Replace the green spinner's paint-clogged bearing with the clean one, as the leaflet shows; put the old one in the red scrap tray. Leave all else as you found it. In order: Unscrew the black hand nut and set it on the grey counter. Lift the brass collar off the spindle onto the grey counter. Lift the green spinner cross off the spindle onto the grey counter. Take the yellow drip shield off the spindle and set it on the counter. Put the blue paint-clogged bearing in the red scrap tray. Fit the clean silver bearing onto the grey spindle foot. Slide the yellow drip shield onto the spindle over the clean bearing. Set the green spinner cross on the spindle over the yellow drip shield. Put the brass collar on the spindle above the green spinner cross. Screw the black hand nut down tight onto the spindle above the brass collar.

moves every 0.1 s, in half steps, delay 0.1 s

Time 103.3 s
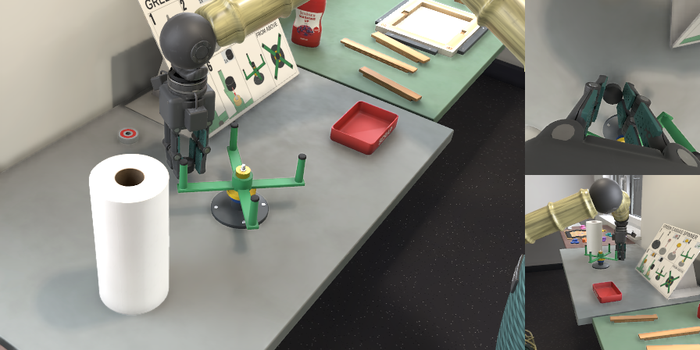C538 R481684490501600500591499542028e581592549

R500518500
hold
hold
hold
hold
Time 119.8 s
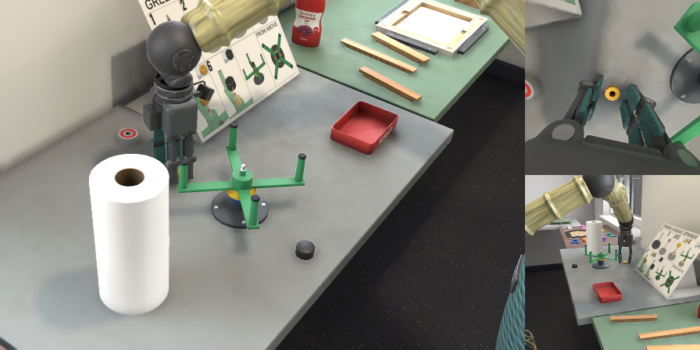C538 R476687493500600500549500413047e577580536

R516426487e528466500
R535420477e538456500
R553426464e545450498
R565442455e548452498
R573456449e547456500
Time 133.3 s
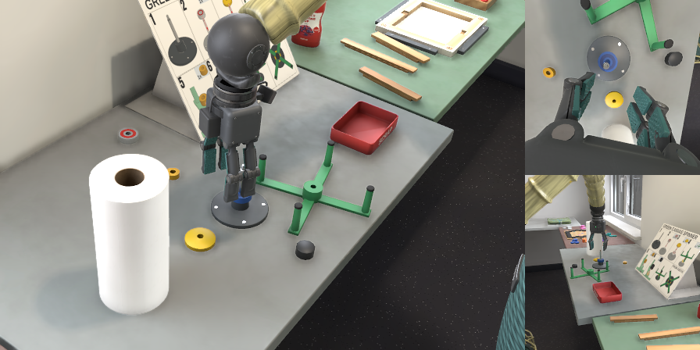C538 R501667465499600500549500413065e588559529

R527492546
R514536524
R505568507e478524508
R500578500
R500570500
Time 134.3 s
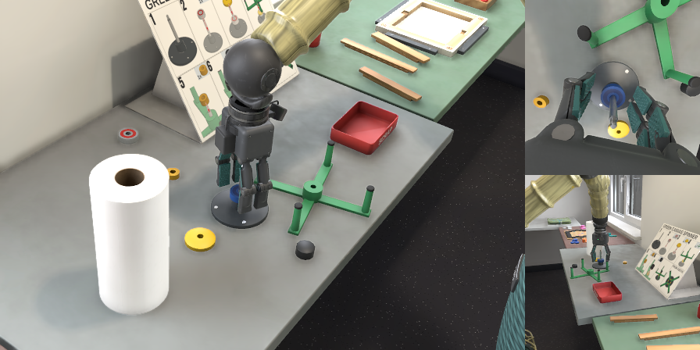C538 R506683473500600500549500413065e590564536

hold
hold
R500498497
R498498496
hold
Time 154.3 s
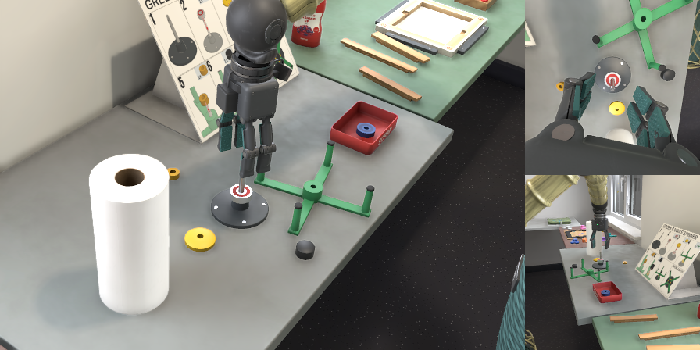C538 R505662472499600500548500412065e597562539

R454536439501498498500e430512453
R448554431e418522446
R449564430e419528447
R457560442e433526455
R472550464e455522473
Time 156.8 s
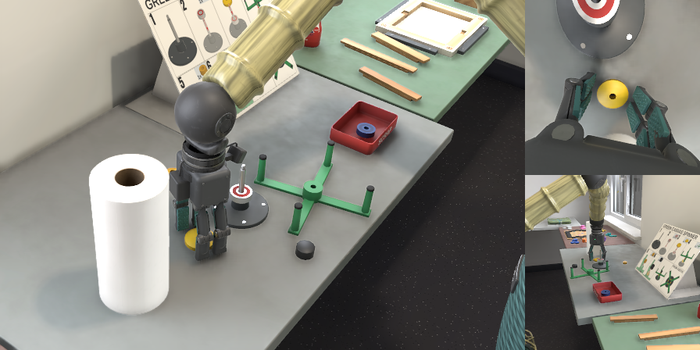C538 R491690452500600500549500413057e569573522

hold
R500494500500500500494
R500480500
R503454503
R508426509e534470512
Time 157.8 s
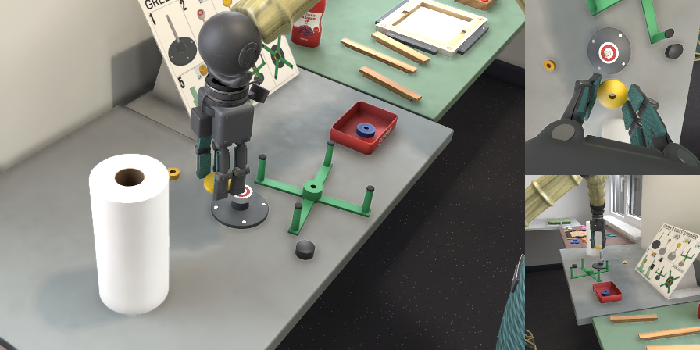C538 R499665463499600500549500413047e585563530

R542490556e554498542
R526508534
R511518515
R503516503
hold
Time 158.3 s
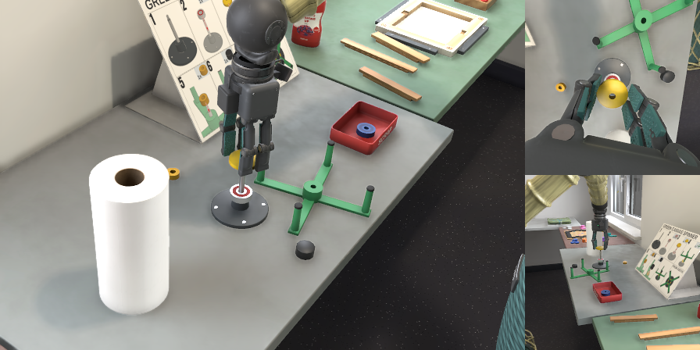C538 R506664473500600500549500413047e597562539

hold
R500500500
hold
hold
hold
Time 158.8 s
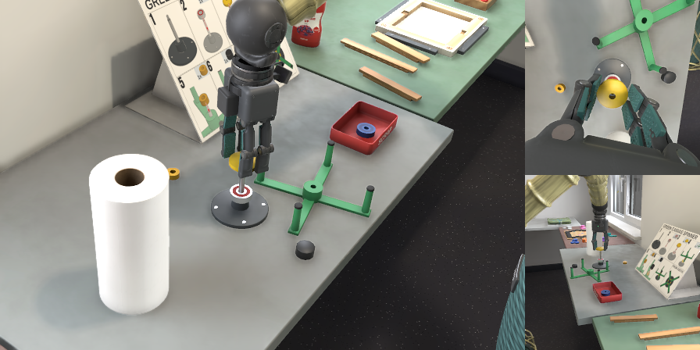C538 R506665473500600500549500413047e597562539

R498502499
R498506499
R500510500
R500510500
R498510499
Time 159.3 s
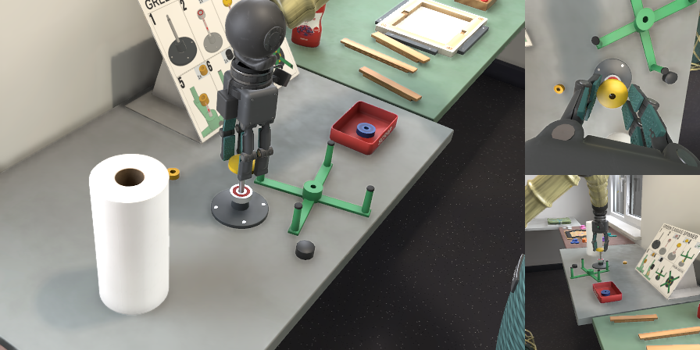C538 R506667473500600500549500413047e596563539

R500510497
R501510498
R500510500
R500508500
R500504500
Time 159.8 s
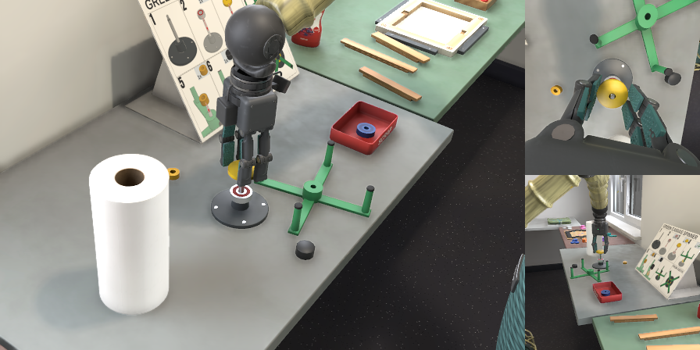C538 R506670473500600500549500413047e595563539

hold
hold
R500514500
R500528500e491514505
R500540500e485520506
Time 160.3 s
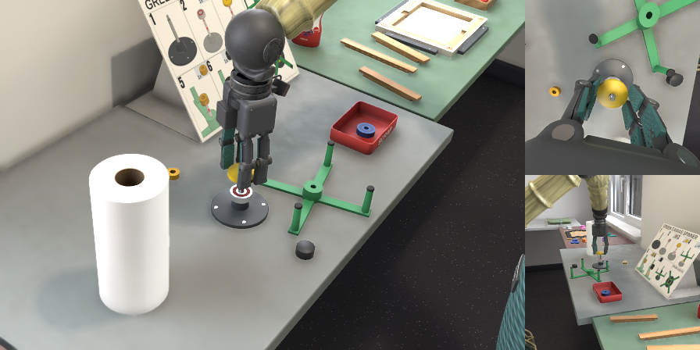C538 R506672473500600500549500413047e594564539

R500542500
R500534500
R500522500
R500510500
R500508500
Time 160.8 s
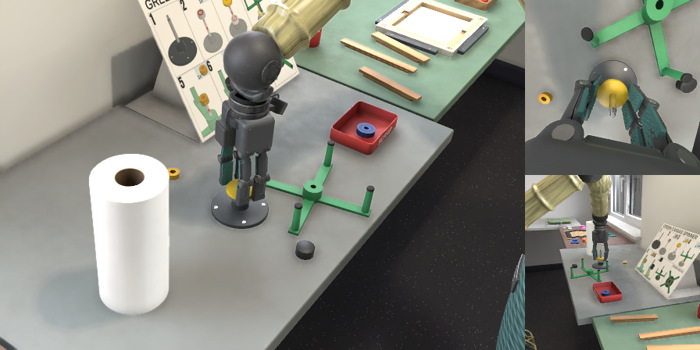C538 R506680473500600500549500413047e591567539

hold
hold
hold
R500506500
R500504500
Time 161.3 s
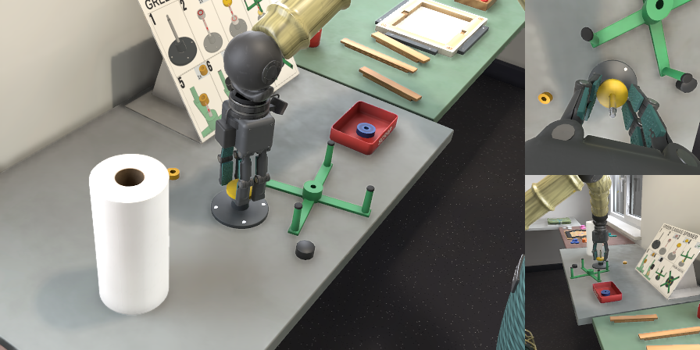C538 R506680473500600500549500413047e591567539

hold
hold
R500500500
hold
hold
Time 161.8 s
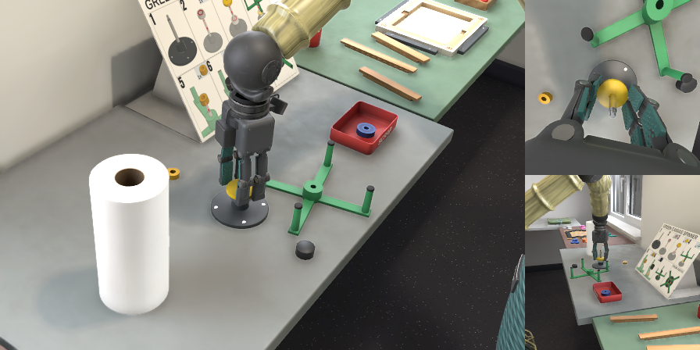C538 R506680473500600500549500413047e591567539

hold
R500500500500500500516
hold
hold
hold
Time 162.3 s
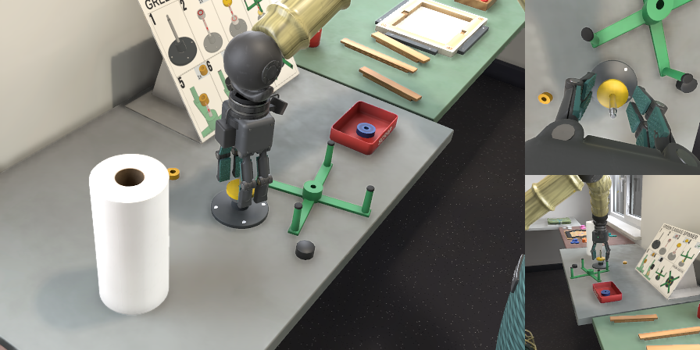C538 R506680473500600500549500413063e591567539

R498492499
R500472500
R501446498
R501420498e530474499
R507418501500504500500e536474504
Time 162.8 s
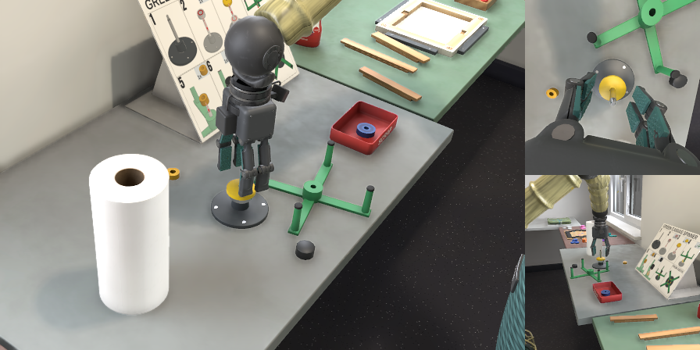C538 R506674473500600500549500413063e593564539

R525446508500512500500e541476507
R548484514500522500500e545480511
R569512523500534500500e556482517
R581528528498540499500e561482517
R585534529500544497500e561484517
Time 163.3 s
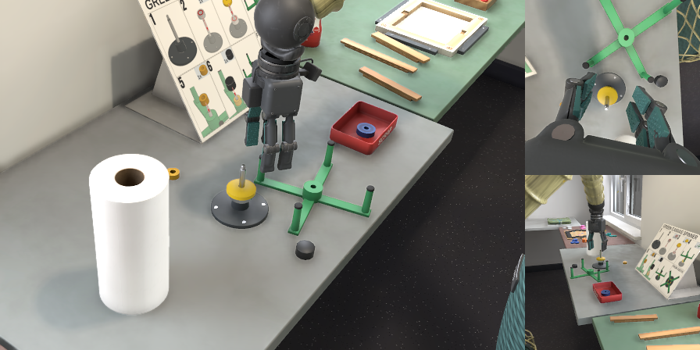C538 R518664477499600500530500405063e606558542

R582536526501544498500e557486513
R575538523500540500500e550488512
R560538518500532500500e535492508
R535532511501520498500e513498503
R515526504501510498500e498502499
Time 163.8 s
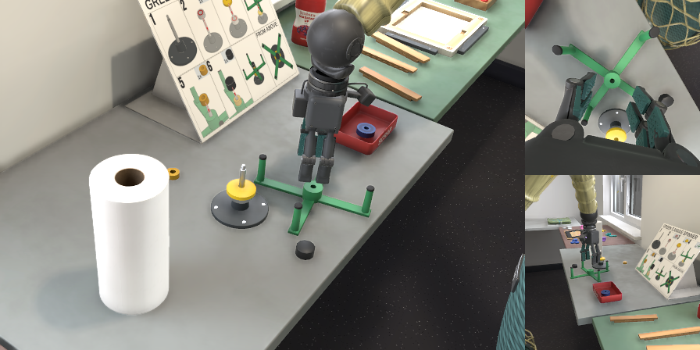C538 R537674484499600500495500400063e620555546

R504516501e493502499
R503508500
hold
R498502499500502500500
hold
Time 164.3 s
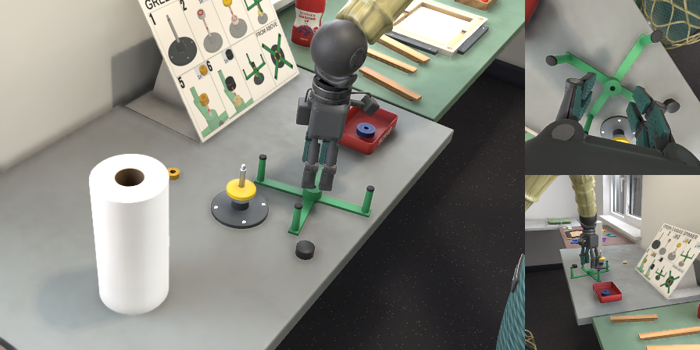C538 R539677484500600500492500400063e620555546

hold
hold
R500520500500498500487
R498542499
R498544499
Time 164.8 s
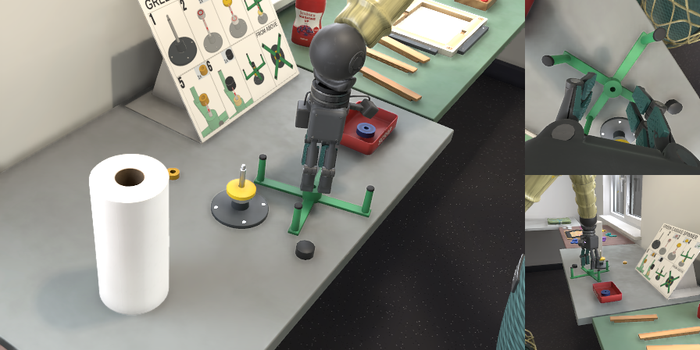C538 R538680484500600500493500400057e619555546

R498532499
R500514500e490508502
R500504500e497506503
Re500502500
hold
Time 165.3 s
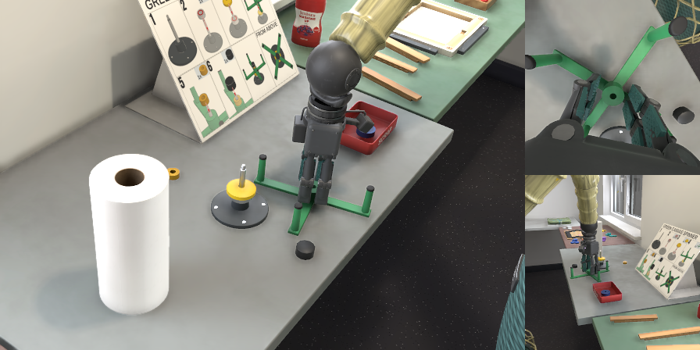C538 R538686484500600500493500400050e614557545

hold
hold
R500500500500502500475
hold
hold
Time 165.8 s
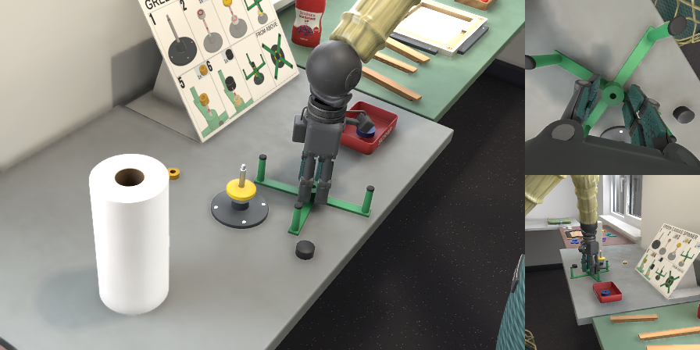C538 R538686484500600500492500400040e614557545

hold
R501498498
R501486498
R498470499500498500490
R494444498500488500500e528494507
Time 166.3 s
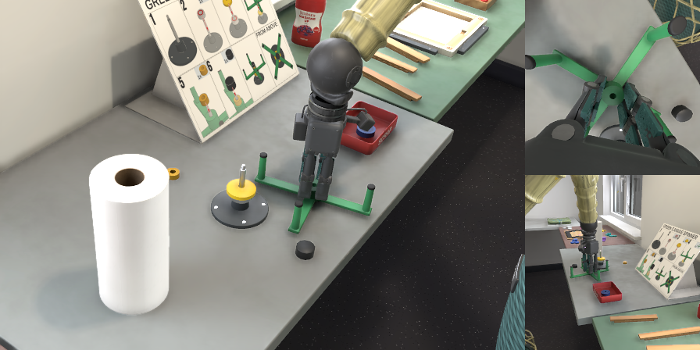C538 R538684484500600500492500400031e615557545

R488420495500478500500e534494509
R474412491500470500500e520496504
R454418483501464498500e494498495
R431436477501462498500
R415452471500462500500
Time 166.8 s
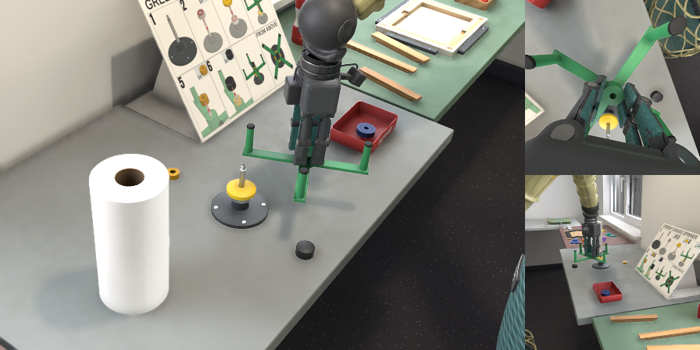C538 R530664481500600500517500401031e620555546

R407468468500462500500
R409478469499464502500e425520477
R425498475499472502500e436524484
R446514484499480502500e450522488
R472520490e469516493
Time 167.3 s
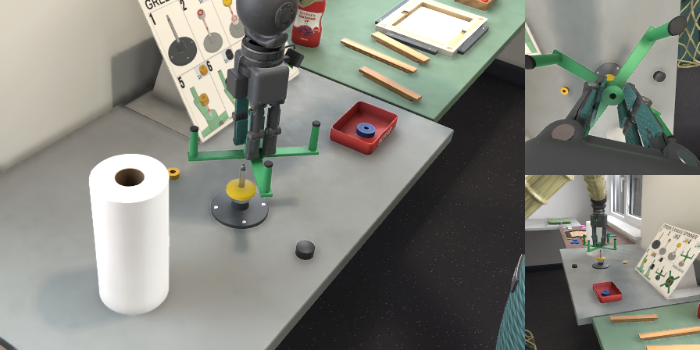C538 R509658474501600500546500411031e602558540

R491520498e487508500
Re496504502
hold
R501500498
hold
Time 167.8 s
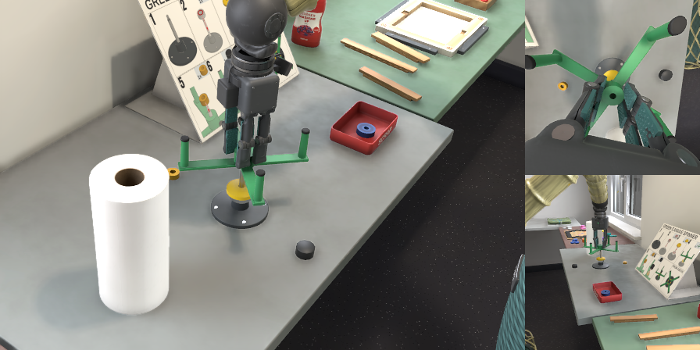C538 R506661473500600500549500413031e598561539

hold
hold
R498502499
R497506500
R497510500
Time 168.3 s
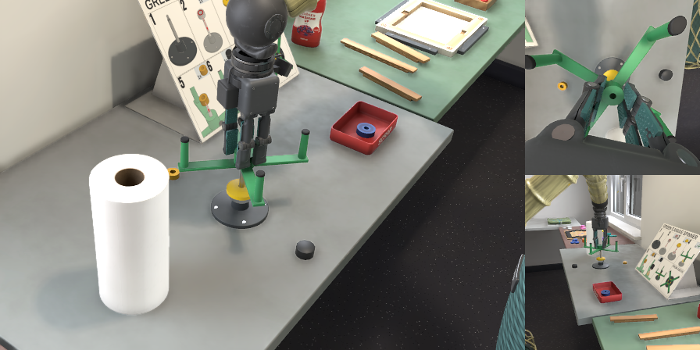C538 R506662473500600500549500413031e598561539

R500510500
R501510498
R501510498
R500512500
R500510500
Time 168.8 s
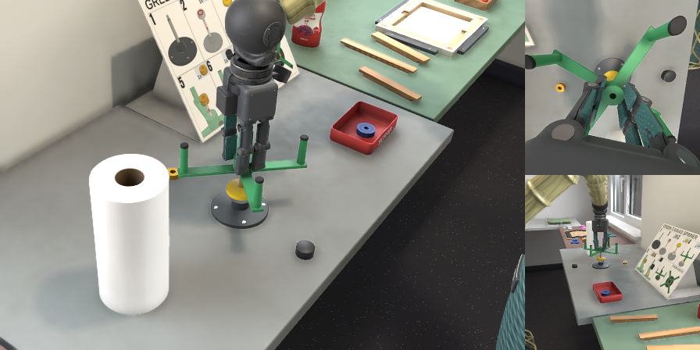C538 R506665473500600500549500413031e597562539

R498508499
hold
R500500500
hold
hold
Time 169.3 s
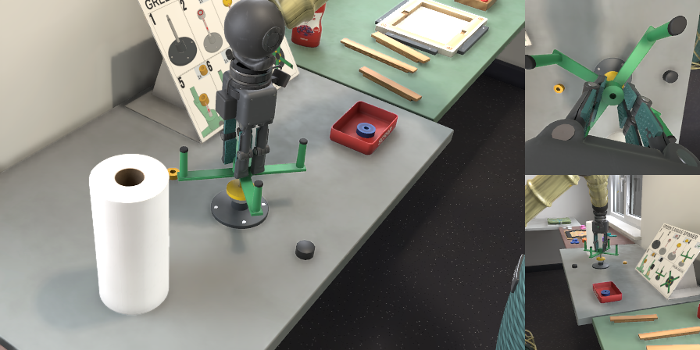C538 R506667473500600500549500413031e596562539

R500518500
R500538500e485516503
R500540500e485518503
R500528500e489510501
R500514500e493504499
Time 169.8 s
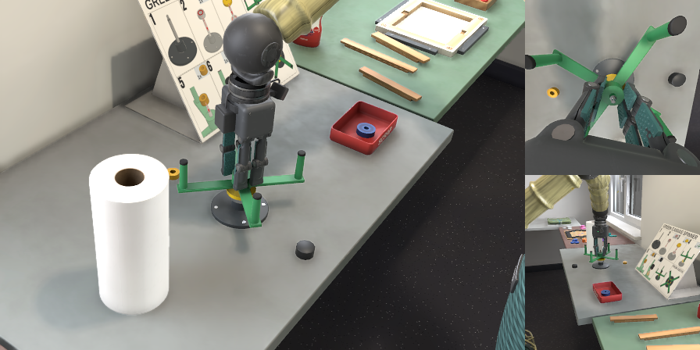C538 R506673473500600500549500413031e594565539

Re497502500
hold
hold
hold
R500506500
